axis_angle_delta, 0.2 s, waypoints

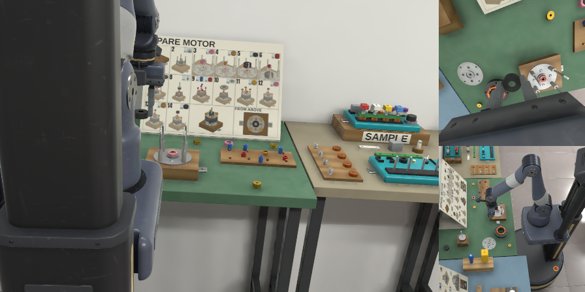R 392 -37 129, 0 0 -100, -4 -100 0, 36. Base. Camera -681 -148 491, 92 -8 -38, -6 -100 7

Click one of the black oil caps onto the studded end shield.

position: -2.8 -4.0 1.5; rotation: -0.79 0.62 -0.01 0.4; gripper: 0.0
base: 0.0 0.0 0.0
